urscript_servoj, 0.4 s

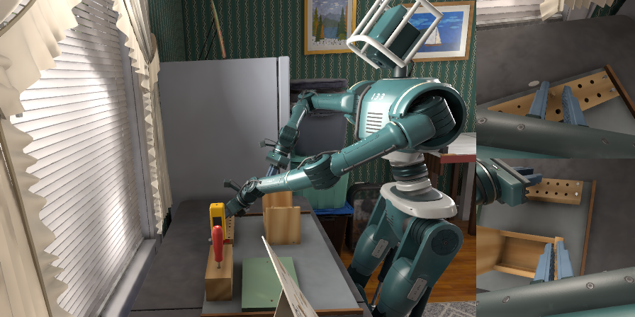R joints 94 61 -118 125 -127 52 -121, 439 -211 930, 43 16 -89, 34 -94 -1, 6. L joints 62 -5 -93 46 33 -31 49, 625 -112 825, 63 -37 -68, -51 -86 0, 22. Torso joints 449. Base. Camera 555 1122 1351, 0 -97 -23, -100 1 -4
servoj([1.6422, 1.0588, -2.0578, 2.1730, -2.2212, 0.8999, -2.1172]) # right
rq_move(241) # right
servoj([1.0735, -0.0806, -1.6310, 0.8055, 0.5782, -0.5446, 0.8610]) # left
rq_move(204) # left
set_torso([0.449])
set_base([0.000, 0.000, 0.0000])

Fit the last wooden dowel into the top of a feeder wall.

servoj([1.6358, 1.0542, -2.0579, 2.1782, -2.2387, 0.9139, -2.0965]) # right
rq_move(255) # right
servoj([1.0594, -0.0956, -1.6323, 0.7689, 0.5752, -0.5223, 0.8536]) # left
set_base([0.000, 0.000, -0.0004])
